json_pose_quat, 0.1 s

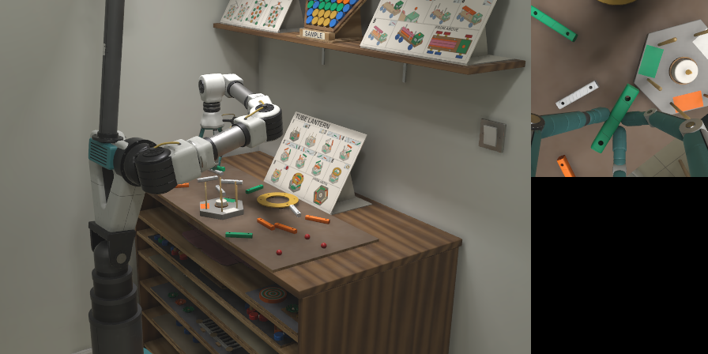R 490 140 134, 1 0 -100, -98 -20 -1, 12, tips 0 -19 200, 7 5 199, -9 5 198. Base. Camera -832 -1754 863, 60 73 -32, 77 -64 0
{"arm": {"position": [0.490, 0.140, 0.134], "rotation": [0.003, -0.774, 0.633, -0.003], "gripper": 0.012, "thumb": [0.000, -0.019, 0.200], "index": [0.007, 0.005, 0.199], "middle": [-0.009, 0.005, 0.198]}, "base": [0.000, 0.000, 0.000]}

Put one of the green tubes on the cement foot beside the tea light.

{"arm": {"position": [0.486, 0.075, 0.146], "rotation": [-0.001, -0.831, 0.556, -0.002], "gripper": 0.000, "thumb": [0.000, -0.012, 0.198], "index": [0.005, -0.001, 0.197], "middle": [-0.009, 0.002, 0.198]}}
